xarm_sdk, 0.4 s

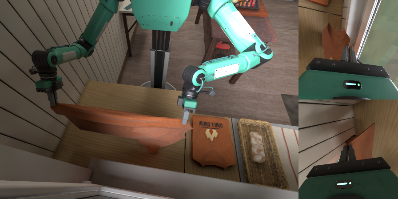R 710 -444 1256, 59 1 -81, -81 0 -59, 5. L 708 186 1255, 60 0 -80, 80 0 60, 4. Base. Camera 980 77 1871, -50 -9 -86, -16 99 -1
right.set_servo_cartesian([710.1, -443.9, 1256.3, -143.7, 0.2, -89.6])
right.set_gripper_position(42)
left.set_servo_cartesian([708.5, 186.5, 1255.0, 143.4, 0.4, 90.0])
left.set_gripper_position(32)
base.move(0.0, 0.0, 0.0)

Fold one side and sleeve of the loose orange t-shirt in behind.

right.set_servo_cartesian([671.8, -443.2, 1221.3, -142.9, 0.1, -89.5])
right.set_gripper_position(28)
left.set_servo_cartesian([668.8, 186.2, 1220.3, 142.8, 0.0, 90.0])
left.set_gripper_position(25)
